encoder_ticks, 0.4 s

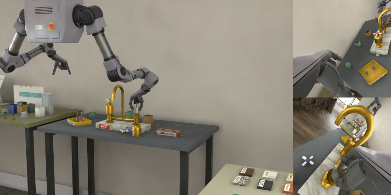R joints 13 15 78 52 -94 -94, 433 -287 145, 0 0 -100, -4 100 0, 33, tips 15 22 124, 23 69 125, 5 70 125, -11 40 63, -27 38 57. L joints -6 36 132 45 -80 -5, 414 304 358, 0 0 -100, -85 53 0, 71, tips 15 12 123, 26 -105 125, 5 -44 74, -11 -40 66, -27 -38 59. Torso joints 713. Base. Camera -1669 -1419 561, 88 45 -14, 45 -89 0
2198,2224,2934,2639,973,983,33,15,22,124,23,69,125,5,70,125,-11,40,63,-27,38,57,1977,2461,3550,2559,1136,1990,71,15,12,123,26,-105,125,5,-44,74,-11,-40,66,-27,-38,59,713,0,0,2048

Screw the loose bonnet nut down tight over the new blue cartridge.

2156,2236,2986,2651,1045,1094,18,20,65,105,21,46,117,5,47,115,-11,40,60,-27,38,54,1977,2462,3550,2559,1136,1990,71,15,13,123,26,-105,125,5,-43,74,-11,-40,66,-27,-38,59,713,0,0,2048
